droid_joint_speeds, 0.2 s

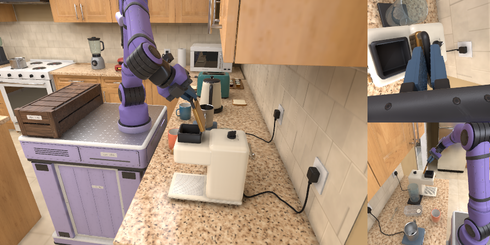R joints 54 20 -13 99 53 86 -5, 592 -500 390, 60 50 -63, 72 0 69, 9. Camera 664 -1181 619, -12 89 -43, 99 14 0

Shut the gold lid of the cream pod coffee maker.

[0.12, -0.02, -0.10, 0.27, -0.17, -0.02, -0.26, 0.93]
